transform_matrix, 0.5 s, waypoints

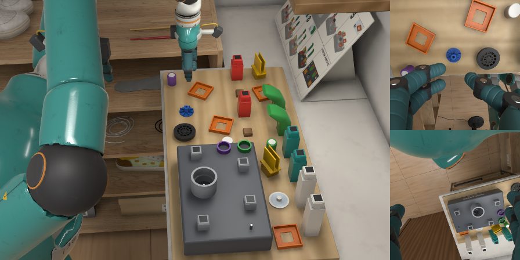R 216 44 401, 0 0 -100, 0 100 0, 126, tips 0 -75 146, 12 74 147, -12 74 147. L 323 448 159, 1 0 -100, 12 -99 1, 24, tips 0 21 146, 12 -20 147, -12 -20 147. Base. Camera 495 -622 1030, -10 70 -71, 99 14 0
right matrix: -1.000 -0.001 0.002 0.216 -0.001 1.000 0.002 0.044 -0.002 0.002 -1.000 0.401; gripper: 0.126; thumb: 0.000 -0.075 0.146; index: 0.012 0.074 0.147; middle: -0.012 0.074 0.147
left matrix: 0.993 0.122 0.009 0.323 0.122 -0.993 -0.004 0.448 0.009 0.005 -1.000 0.159; gripper: 0.024; thumb: 0.000 0.021 0.146; index: 0.012 -0.020 0.147; middle: -0.012 -0.020 0.147
base: 0.000 0.000 0.000

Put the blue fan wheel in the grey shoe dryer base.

left matrix: 0.995 0.098 0.007 0.315 0.098 -0.995 0.010 0.442 0.008 -0.010 -1.000 0.037; thumb: 0.000 0.022 0.145
